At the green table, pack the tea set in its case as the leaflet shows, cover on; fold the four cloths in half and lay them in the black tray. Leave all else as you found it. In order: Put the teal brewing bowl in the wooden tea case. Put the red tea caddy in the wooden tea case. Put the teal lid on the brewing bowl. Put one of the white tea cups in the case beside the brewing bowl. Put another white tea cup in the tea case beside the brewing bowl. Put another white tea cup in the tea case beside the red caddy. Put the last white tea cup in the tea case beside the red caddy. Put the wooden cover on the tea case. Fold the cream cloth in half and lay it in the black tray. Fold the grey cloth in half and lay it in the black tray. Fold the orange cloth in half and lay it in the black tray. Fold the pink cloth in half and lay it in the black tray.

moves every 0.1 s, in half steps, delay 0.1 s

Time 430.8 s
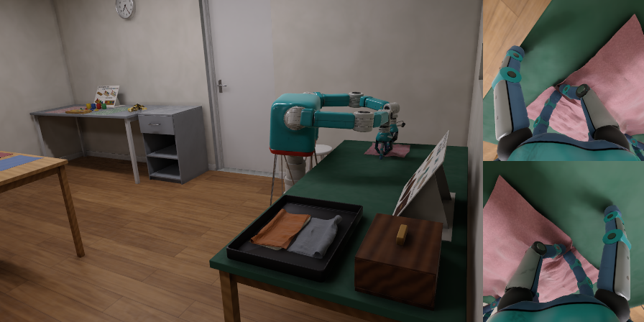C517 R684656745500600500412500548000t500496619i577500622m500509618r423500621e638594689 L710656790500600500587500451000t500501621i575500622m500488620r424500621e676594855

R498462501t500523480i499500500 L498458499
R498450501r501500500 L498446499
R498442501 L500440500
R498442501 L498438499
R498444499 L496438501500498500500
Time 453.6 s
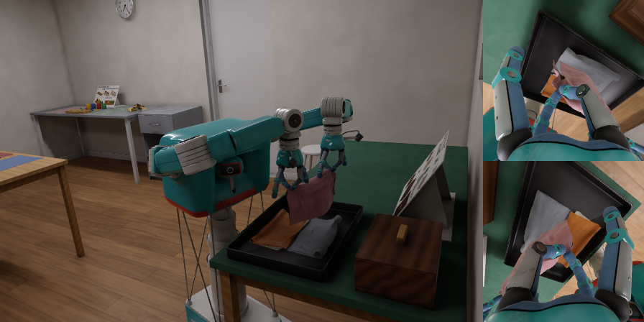C517 R531605517500600500430500572000t500496619i576500622m500509618r425500621e465566492 L571605551500600501570500428000t500500620i575500622m500489620r424500621e593568619

hold
hold
hold
hold
hold
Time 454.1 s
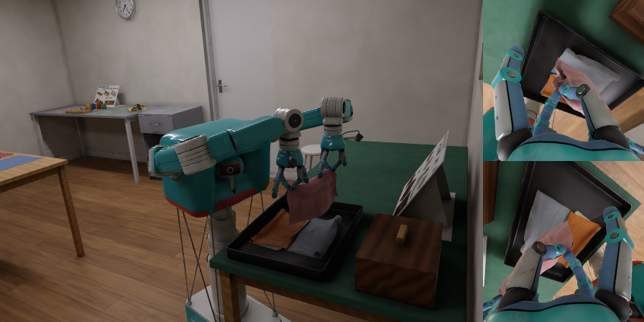C517 R531605517500600500430500572000t500496619i576500622m500509618r425500621e465566492 L571605551500600501570500428000t500500620i575500621m500489620r424500621e593568619

hold
hold
hold
hold
hold
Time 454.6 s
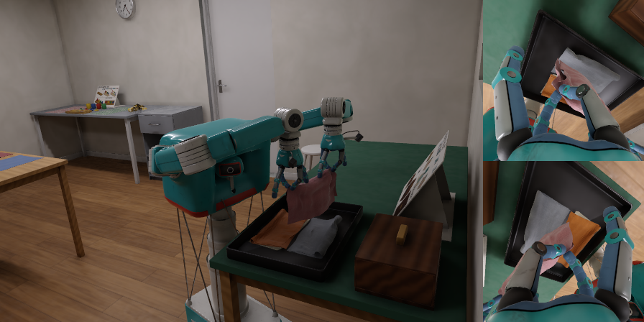C517 R531605517500600500430500572000t500496619i576500622m500509618r425500621e465566492 L571605551500600501570500428000t500500620i575500621m500489620r424500621e593568619

hold
hold
hold
hold
hold
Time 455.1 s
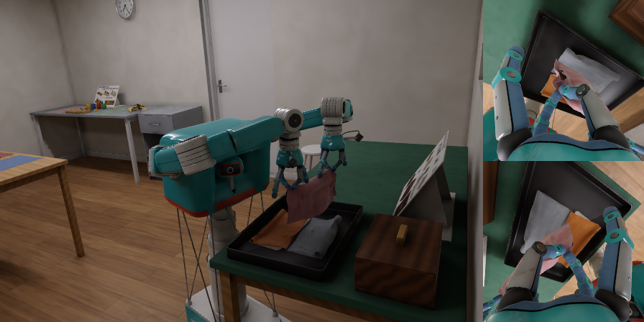C517 R531605517500600500430500572000t500496619i576500622m500509618r425500621e465566492 L571605551500600501570500428000t500500620i575500621m500489620r424500621e593568619

hold
hold
hold
R496500499500496500500 L490500506500496500500
R492502498500492500500 L480502511500492500500
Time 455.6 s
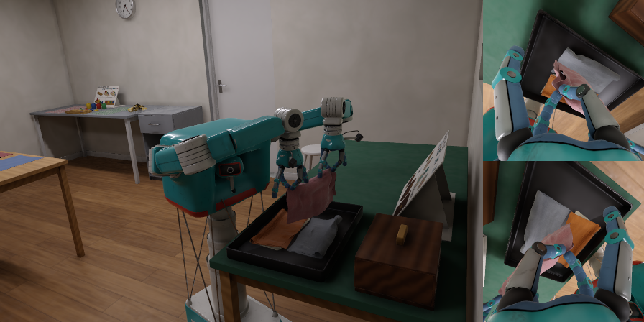C517 R531605517500600500430500571000t500496619i576500622m500509618r425500621e464566492 L571605551500600501570500429000t500500620i575500622m500489620r424500621e593568619

R488506497500488500500 L471506515500488500500
R488510497500482500500 L466510518500484500500
R490514497500480500500 L466514518500480500500
R493516496500480500500 L466516518500480500500
R495518495500482500500 L469518517500482500500
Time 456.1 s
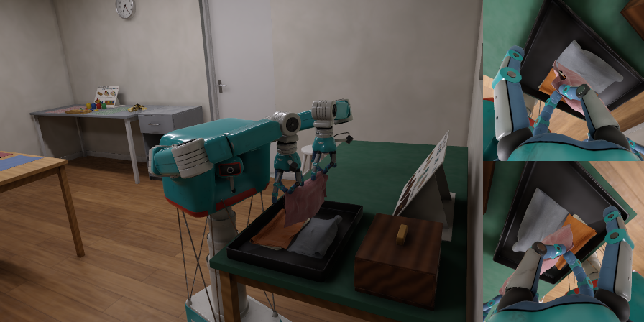C517 R529608516500600500421500562000t500496619i576500622m500509618r425500621e462568490 L563608555500600500578500438000t500500620i575500622m500489620r424500621e593568620

R497518495498484499500 L473518516500484500500
R497520497498486499500 L476520512500484500500
R499522498500486500500 L479522509500486500500
R501518498500488500500 L483518508500490500500
R502512499500492500500 L490512506500492500500
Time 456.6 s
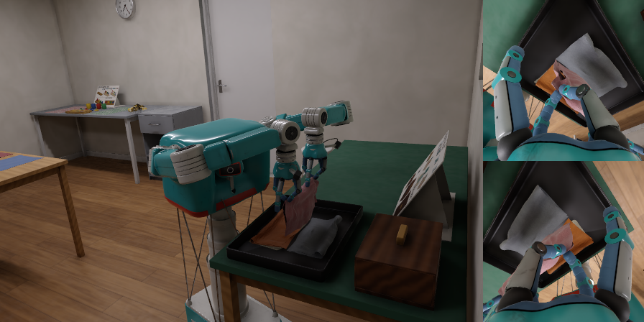C517 R528614514500600500413500549000t500496619i576500622m500509618r425500621e461571488 L556614558500600500587500451000t500500620i575500622m500489620r424500621e594570620

L495506505
hold
R499498502
hold
hold
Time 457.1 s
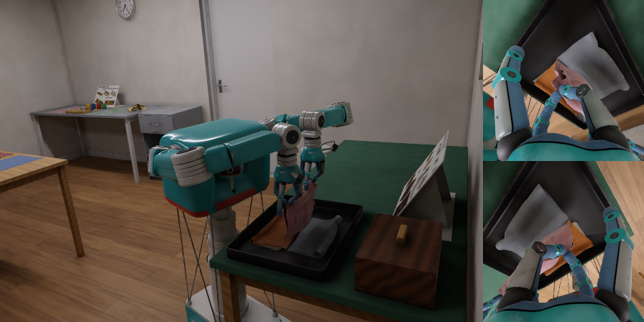C517 R529616514500600500411500546000t500496619i576500622m500509618r425500621e462573488 L555617559500600500589500454000t500500620i575500622m500489620r424500621e594571620

hold
R500506500 L500504500500498500500
R500514500 L500512500
R500518500 L500518500
R502518499 L499518502
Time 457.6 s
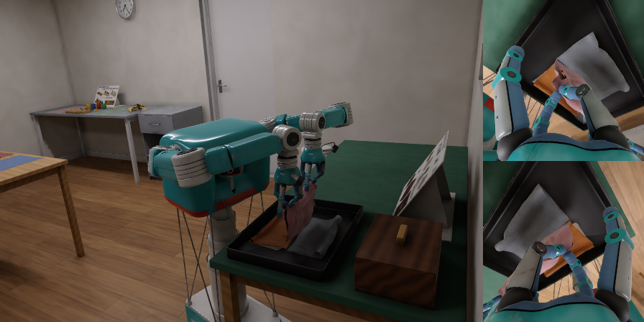C517 R529618514500600500411500546000t500496619i576500622m500509618r425500621e462574488 L555618559500600500589500454000t500500620i575500622m500489620r424500621e594571620

R502520499 L499516502
R502518501 L500516500
R500512500 L500514500
R500506500 L500510500499500502500
R502504501501500502500 L499508502
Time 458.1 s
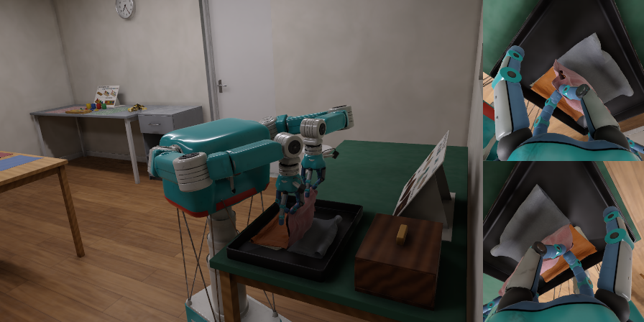C517 R530624513500600500411500546000t500496619i576500622m500509618r425500621e462577488 L556624559500600500589500454000t500500620i575500621m500489620r424500621e595575620

R502502499 L500508500501500502500
R501502498501500502500 L500508500
R500504500 L500508500501500502500
R502504501 L500508500
R502504501501500502500 L500508500
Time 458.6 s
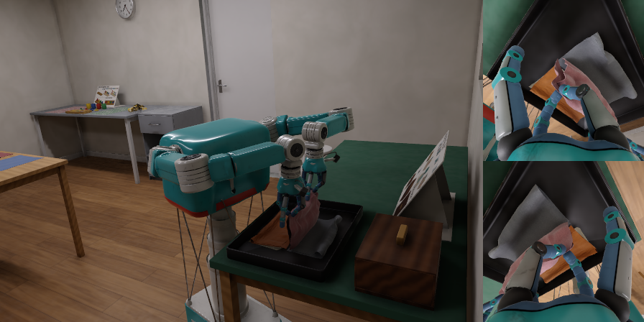C517 R531626513498600501411498546000t500496619i576500622m500509618r425500621e463578488 L556627558497600501589503454000t500500620i575500622m500489620r424500621e595577620

R500502500
L499498502
hold
hold
R502500501 L504500499501498502500
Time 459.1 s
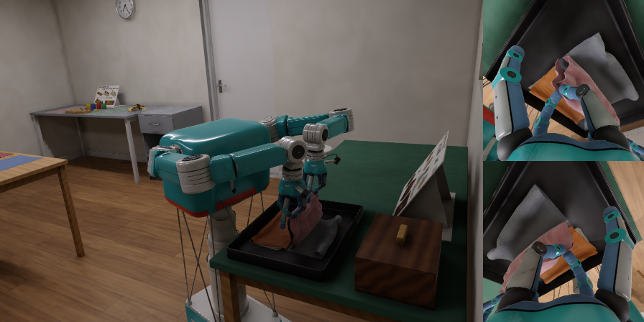C517 R531627513497600502411496546000t500496619i576500622m500509618r425500621e464578488 L556628558497600501589503454000t500500620i575500622m500489620r424500621e595577620

R505502497 L507502496
R505504497501500502500 L509504496501500502500
R505504497 L509504496
R512510495501500502500 L512508495501500502500
R517516492503500505500 L515514491503500505500
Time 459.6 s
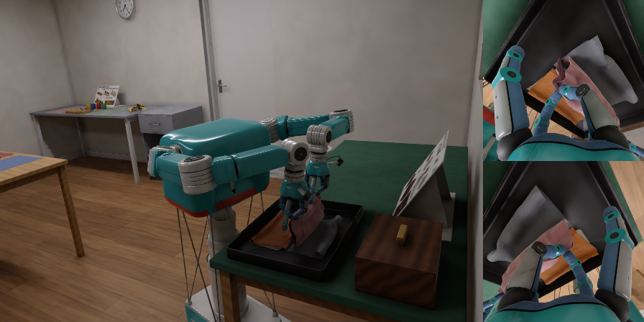C517 R533628512495600503411495546000t500496619i576500622m500509618r425500621e466580490 L558630557495600503589505455000t500500620i575500622m500489620r424500621e596579620

R517518490502500507500 L517516490502500507500
R517518490503500505500 L517516490502500507500
R519516490503500505500 L517516492503500505500
R519516490503500505500 L517516492503500505500
R517518490503500505500 L519516490503500505500
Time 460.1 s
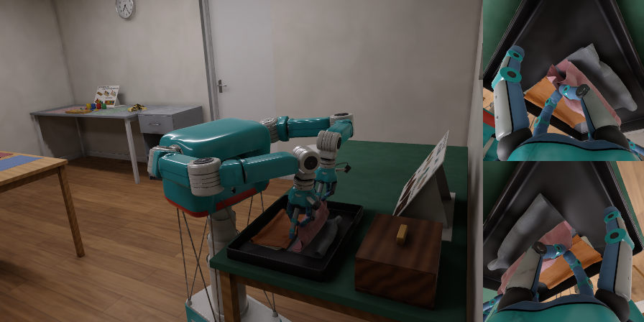C517 R538634509490599506412488546000t500496619i576500622m500509618r425500621e472583493 L563635554490599506588512455000t500500620i575500622m500489620r424500621e596583619

R517518490503500505500 L517516490503500505500
R517514490503498505500 L515514491503500505500
R517512492503500505500 L517512492503500505500
R517512492503500505500 L517510492503500505500
R515512491503500505500 L517510492503500505500
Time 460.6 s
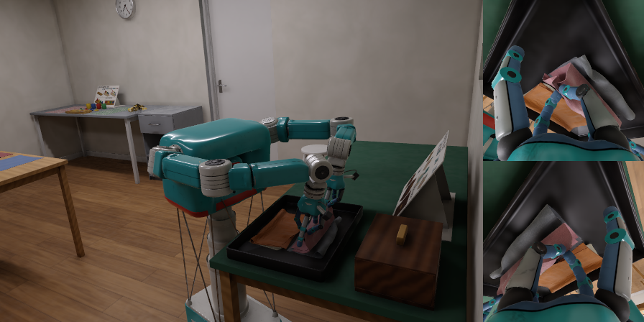C517 R542639506485598509412483545000t500496619i576500622m500509618r425500621e477585498 L568639552485598509588517455000t500500620i575500621m500489620r424500621e595586618

R515512491501500504500 L517512492503500505500
R515512491501500504500 L517512492503498505500
R517512492503500505500 L517510492501498504500
R517510492503500505500 L515510491501500504500
R512508493 L513508491
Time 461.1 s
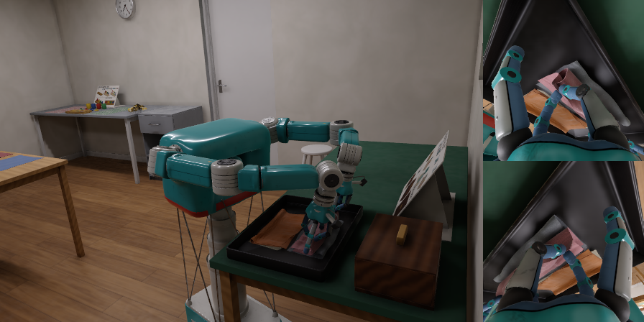C517 R547643504480597512413477544000t500496619i576500622m500509618r425500621e485588505 L572643549480597511587523456000t500500620i575500621m500489620r424500621e594589616

R507506496499500502500 L510506492501500502500
R507504496501500502500 L510504494501500502500
R507504496501500502500 L509504496501500502500
R507504498501500502500 L509504496501500502500
R502502499e537510572 L509504496501500502500
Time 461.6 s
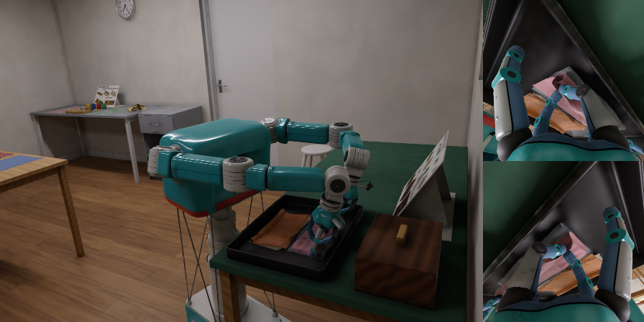C517 R550646502477596513414474544000t500496619i576500622m500509618r425500621e494590519 L576646547477596513586526456000t500500620i575500621m500489620r424500621e593591613

hold
L500498500
hold
hold
hold
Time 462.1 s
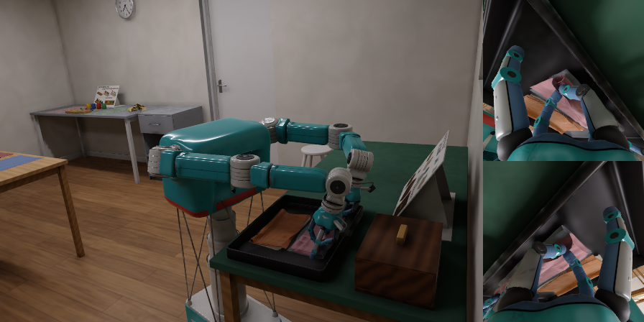C517 R550646501477596514414473544000t500496619i576500622m500509618r425500621e497591524 L577647546476596513586527456000t500500620i575500622m500489620r424500621e592591612

hold
R503500497497500497500e483498471 L502498501499500496500
R505502497494500492500e470494434 L504500499496500493500
R503504497494500490500 L505502497494500490500
R502502499496500491500 L505502497494500490500
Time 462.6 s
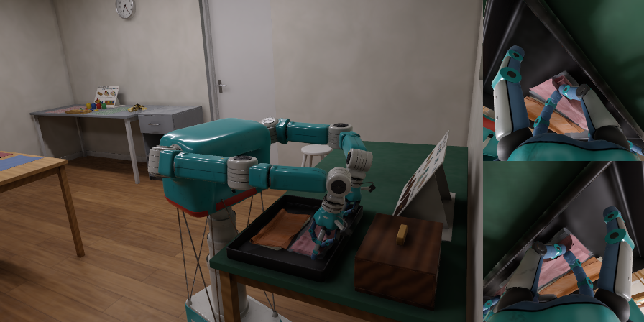C517 R551647501480597511413477544000t500496619i576500622m500509618r425500621e492590514 L578647546480597511587523456000t500500620i575500622m500489620r424500621e593591613

R504502499496500491500 L504500499494500490500
R504502499496500491500 L504500499496500493500
R502500499498500493500 L502500499497500495500
hold
hold
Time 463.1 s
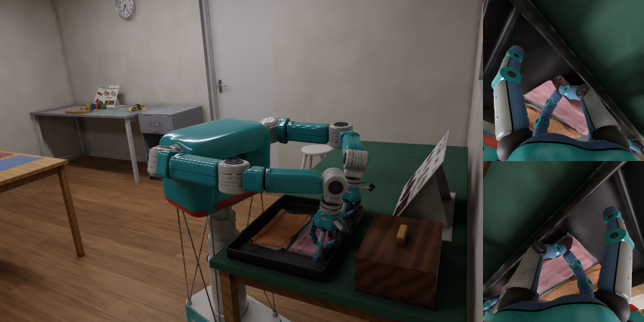C517 R553648500487599508412485545000t500496619i576500622m500509618r425500621e488590510 L579648545486599508588516455000t500500620i575500621m500489620r424500621e593590614

hold
R500494500498500499500t500518485i501500499m500474479r498500500 L499494502t500480482i502500499m500530475r498500500
R500492500497500497500t500497498i509500495m500496496r492500496 L502494501499500498500t500502496i508500496m500508493r490500495
R501490498497500495500t500471504i518500489m500526505r485500492 L504492501497500495500t500528503i516500491m500476503r488500493
R501490496499500496500t500461504i515500491m500538505r485500490 L504490501497500495500t500544503m500464504r486500491
R501490496499500496500t500463503i510500493m500538505r489500492 L504488501497500495500t500541503i511500493m500462505r487500491
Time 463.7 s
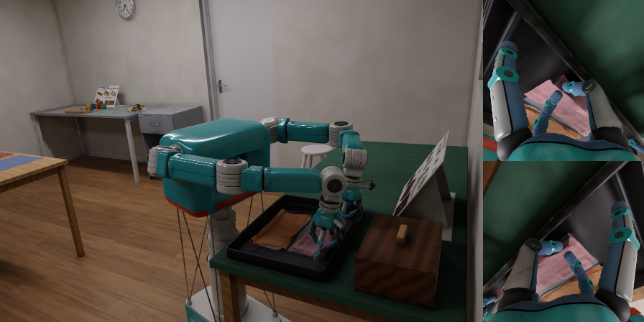C517 R553647500489599506412488545023t500481622i587500615m500517620r414500616e487589508 L580647545489599506588513455020t500515622i586500616m500482620r415500617e593590614

R501488496497500495500i506500495m500522501r493500494 L506488502t500527500i508500494m500478501
R501486496497500497500t500486499m500509500r493500494 L506486502499498496500t500516498m500491499r495500496
R502482494497500497500t500489500 L508482502497498495500t500514499
R502474494497500495500i502500499r497500497 L507474504497500495500
R497464495t500499500 L503466505t500501500
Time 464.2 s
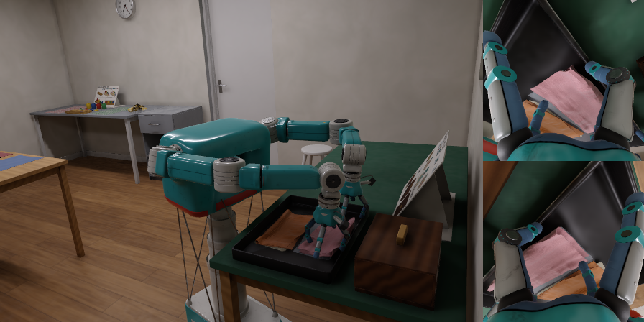C517 R554644498493600504411492545084t500449623i595500609m500547623r404500609e486587506 L582644545492600504589509455085t500552622i596500609m500453623r404500609e594587616

R490456497499502496500t500504500 L498462508499502498500t500495501
R485450500497504495500t500505500 L497460510497504497500t500494501
R476436506497508497500 L493448513497506497500t500496501
R466422512497512497500 L489440520497506495500
R454420519499514496500 L483436525499510496500
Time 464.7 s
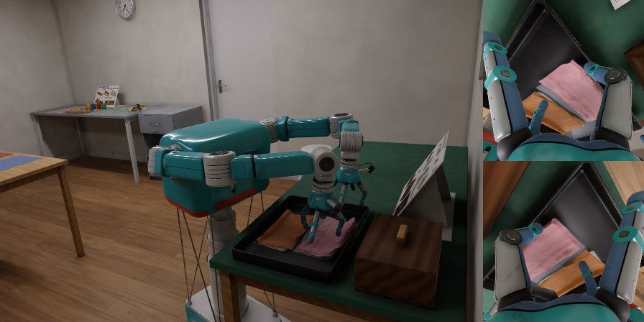C517 R550630498497600502413496550081t500453623i596500608m500547623r404500608e480580500 L581632548496600502587505452081t500547623i596500609m500453623r404500609e595582618

R444430525499516498500 L479438526499514498500
R439440530499518498500 L476442529499518498500
R433446534501518498500 L471446532499518498500
R428454537500516500500 L465450532498518499500
R426462539500514500500 L462454534500518500500
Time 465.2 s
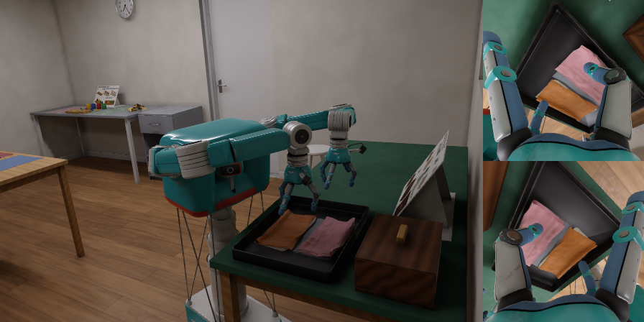C517 R534613505500600500422500563080t500453623i596500608m500547623r404500608e464569491 L575617555499600500580501439081t500547623i596500609m500453623r404500609e596573624

R425470543500514500500 L459456537501516498500
R425476543500514500500 L460462535499514498500
R437486535500510500500 L466472528498512499500
R456492526500506500500 L474480522500510500500
R478496515 L487488511
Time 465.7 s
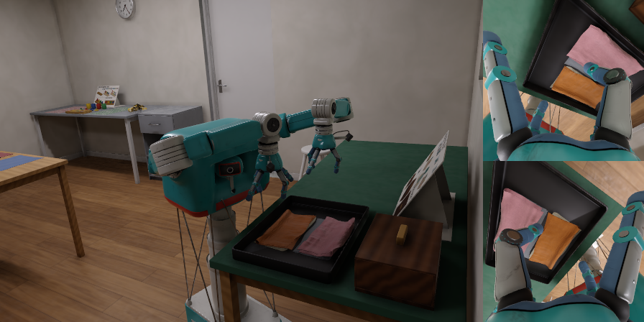C517 R515607515501600500430501571080t500453623i596500608m500547623r404500608e450563486 L565607564500600499570500429081t500547623i596500609m500453623r404500609e597568628

L495494503
R500496500500500500500
R500496500
hold
hold
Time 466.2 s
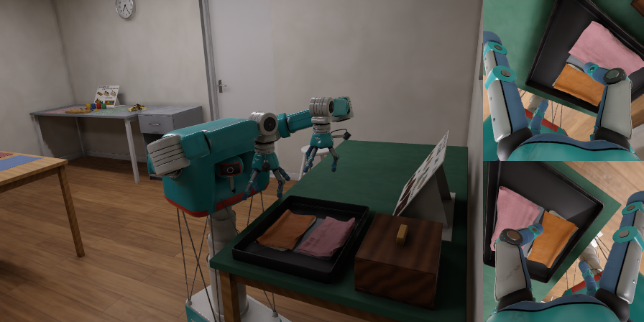C517 R513607516500600500431500572080t500453623i596500608m500547623r404500608e448563485 L564606564500600500570500428081t500547623i596500609m500453623r404500609e597567629

L499498502
hold
hold
hold
hold
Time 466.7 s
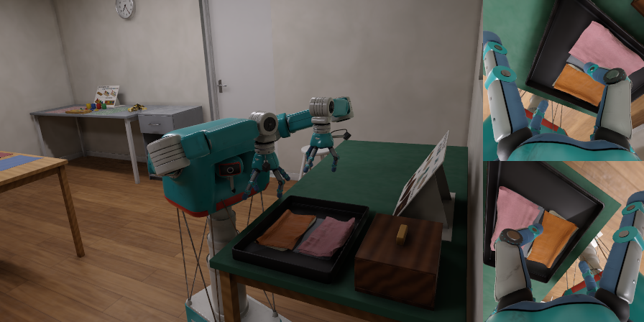C517 R513607516500600500431500572080t500453623i596500608m500547623r404500608e448563485 L564607565500600500570500428081t500547623i596500609m500453623r404500609e597567629

hold
hold
hold
hold
hold
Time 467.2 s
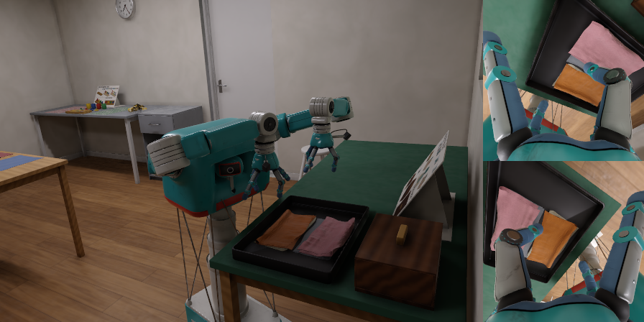C517 R513607516500600500431500572080t500453623i596500608m500547623r404500608e448563485 L564607565500600500570500428081t500547623i596500609m500453623r404500609e597567629

hold
hold
hold
hold
hold
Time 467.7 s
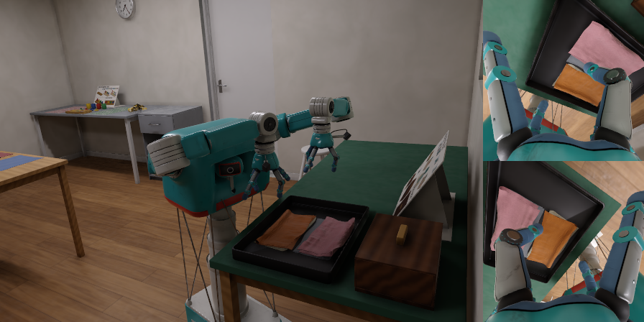C517 R513607516500600500431500572080t500453623i596500608m500547623r404500608e448563485 L564607565500600500570500428081t500547623i596500609m500453623r404500609e597567629

done
